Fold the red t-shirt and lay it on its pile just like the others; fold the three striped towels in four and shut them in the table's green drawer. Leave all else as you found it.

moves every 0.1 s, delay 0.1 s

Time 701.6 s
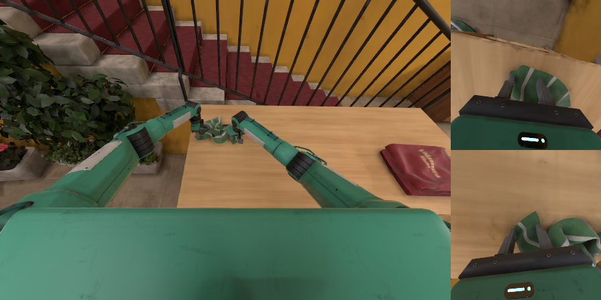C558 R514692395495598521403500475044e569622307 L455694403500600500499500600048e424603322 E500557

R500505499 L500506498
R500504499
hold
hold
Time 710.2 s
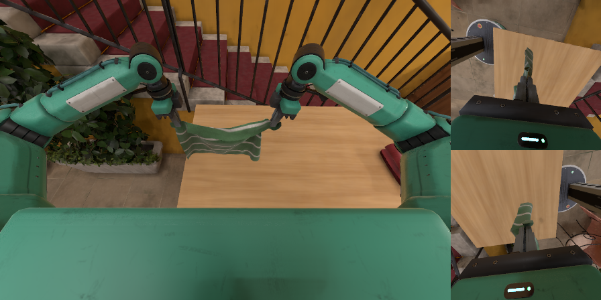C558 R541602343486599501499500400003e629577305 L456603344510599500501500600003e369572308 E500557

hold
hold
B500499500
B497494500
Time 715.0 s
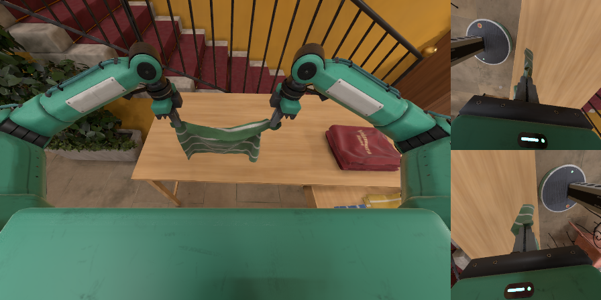C558 R541602343486599500499500400003e629577305 L456603344510599500501500600003e369572308 E500557

hold
hold
hold
hold
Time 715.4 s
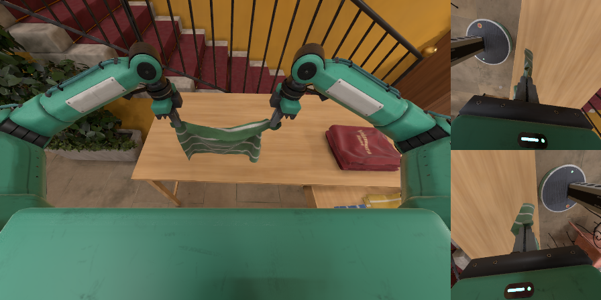C558 R541602343486599500499500400003e629577305 L456603344510599500501500600003e369572308 E500557

hold
hold
hold
R501501498500500494500e496491507 L498501498500500501500
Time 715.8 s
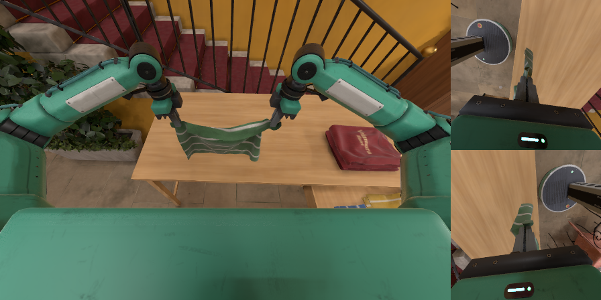C558 R541602343486599500499500400003e629577305 L456603344510599500501500600003e369572308 E500557

R503503497500500488500e492481513 L497503497500500502500
R503503497500499486500e490477515 L496503496500500502500
R503503498500499487500e490478514 L496503496500500502500
R503503497500500486500e488477515 L497503496500500502500
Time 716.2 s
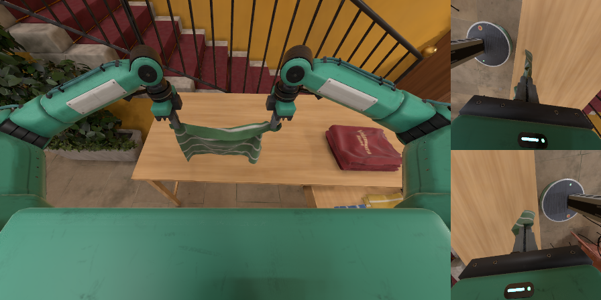C558 R542604342502600500499500400003e627570309 L455604343508600500501500600003e368573307 E500557

R504503497500500486500e485478515 L497503496500500503500
R504502497500499486500e486476514 L497503497
R503502497500499487500e483476514 L497503497501499502500
R503502497500500487500e483478513 L496503496501499503500
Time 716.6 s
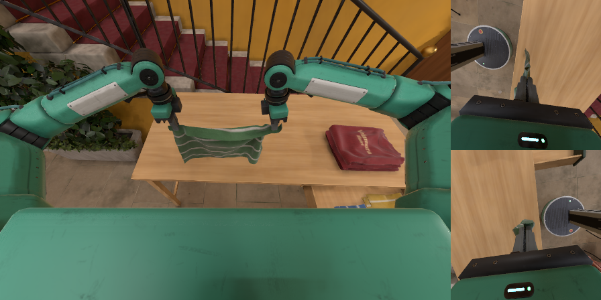C558 R544605341523597500500500400003e621560315 L454606342505600500501500600003e368572307 E500557

R503502497500500486500e481477513 L496503496e501498500
R503502497500499486500e479477513 L497504496500500502500e499498500
R503501497500499487500e480479511 L497503497500500502500e500496501
R502500498500500493500 Le500496501
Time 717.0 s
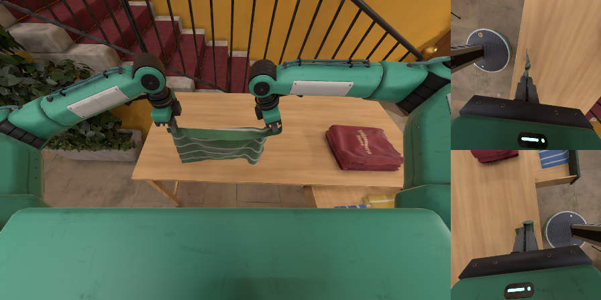C558 R545607341543590500500500400003e613550321 L452608341501600500500500600003e368572307 E500557

R501500499500500498500 L500500498
L501499498
hold
hold
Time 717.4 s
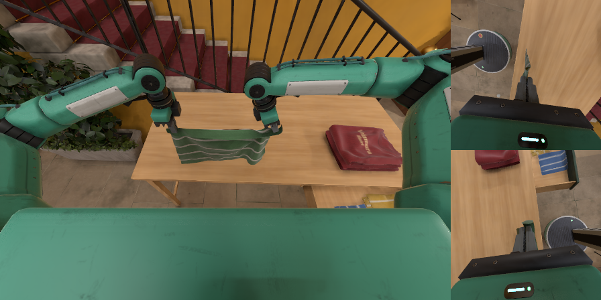C558 R546607341547588500500500400003e610547322 L452608341500600500500500600003e367571307 E500557

hold
hold
L501500499
hold
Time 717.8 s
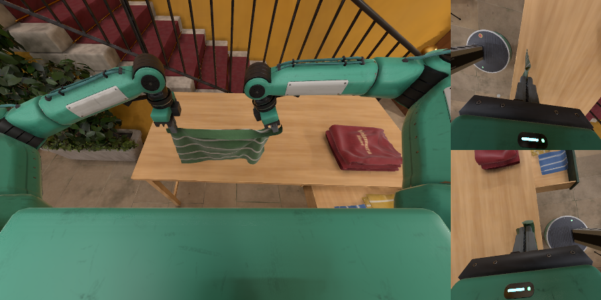C558 R546607341547588500500500400003e611547322 L452608341500600500500500600003e367571307 E500557

hold
hold
hold
hold
hold
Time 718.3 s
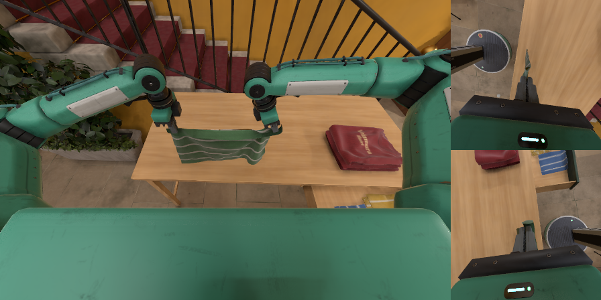C558 R546607341547588500500500400003e611547322 L452608341500600500500500600003e367571307 E500557

hold
hold
hold
hold
R501501485e500488499 L500501485499500500500
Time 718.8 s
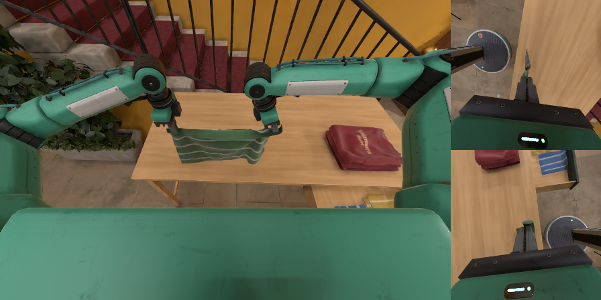C558 R546607341547588500500500400003e610547322 L452608341500600500500500600003e367571307 E500557

R501504471499501501500e501476497 L499504471498500500500
R501504465498501501500e498473497 L499505465498500500500
R500504465497501501500e497477498 L499504466498500500500
R501504467497501501500e499488498 L499504467497500501500
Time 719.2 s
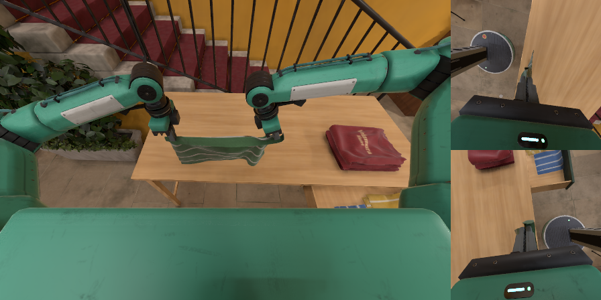C558 R546609331546589499499499400003e610538321 L452610331500600498500502600003e365572304 E500557

R502506468497500501500e501499499 L499506468497500501500
R501510472497500500500 L500510472497500500500
R501514475497501499500 L501514475497500500500
R500517475 L501517475497500500500
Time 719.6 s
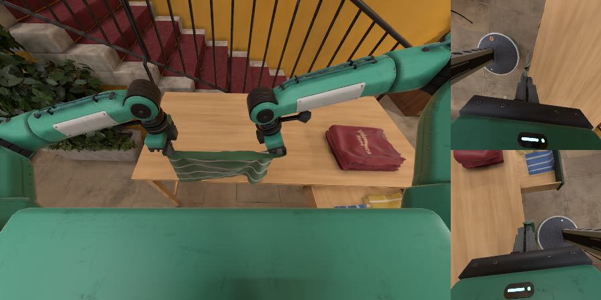C558 R546612318545589495499495400003e610537321 L451613318500600495500505600003e362574301 E500557

R500516476498500499500 L500516477498500500500
R500516476497500499500 L500516476498500500500
R500517478 L500516478498500500500
R501520486499500499500 L501519486
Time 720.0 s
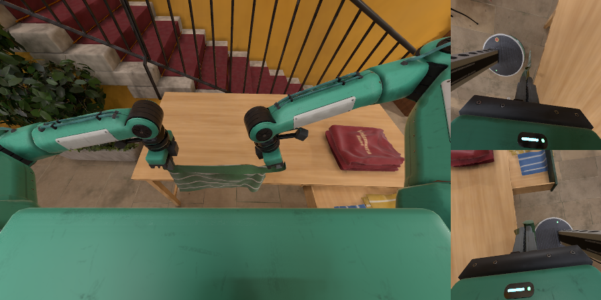C558 R546620308547588491498491400003e608543323 L451621308500600491500509600003e361578297 E500557

R501523494499500498500 L501523495
R501525499500500498500 L501525499
R501526500500500498500 L501525500
R501525499500500498500e490514505 L501524499
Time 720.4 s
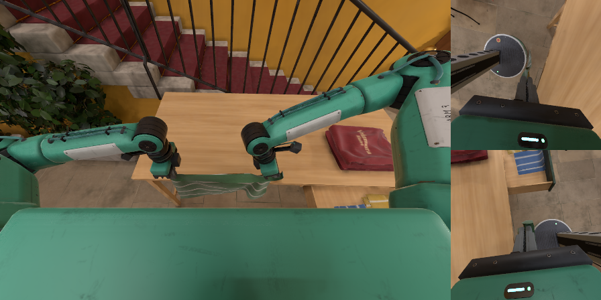C558 R546630305549587490498490401003e605550326 L451631305500599490500510599003e360583295 E500557

R501524498500500498500 L500524499
R500524499500499498500 L500524498
R500523500500499498500 L501522500
R501515508500500498500 L501514508
